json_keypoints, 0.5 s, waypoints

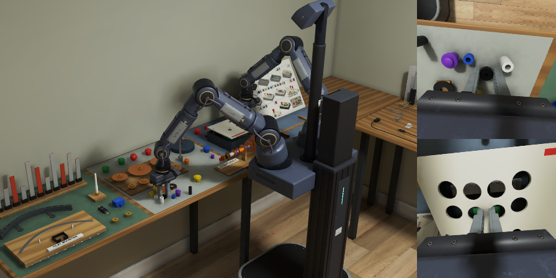R 514 -147 85, 0 1 -100, 0 100 1, 9. L 307 575 15, 0 0 -100, 0 100 0, 26. Base. Camera -1454 1953 1372, 66 -61 -44, -68 -73 0
{"right": {"points": [514.3, -148.7, 205.0, 514.2, -161.5, 84.8, 514.3, -132.3, 85.3]}, "left": {"points": [307.3, 575.4, 135.3, 306.9, 598.3, 15.3, 306.8, 552.6, 15.3]}, "base": [0.0, 0.0, 0.000]}

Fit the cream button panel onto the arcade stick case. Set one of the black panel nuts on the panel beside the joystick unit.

{"right": {"points": [514.1, -148.7, 193.2, 514.0, -159.5, 73.0, 514.0, -133.1, 73.5]}, "left": {"points": [307.3, 575.9, 134.1, 307.0, 595.2, 14.1, 306.9, 557.1, 14.1]}}
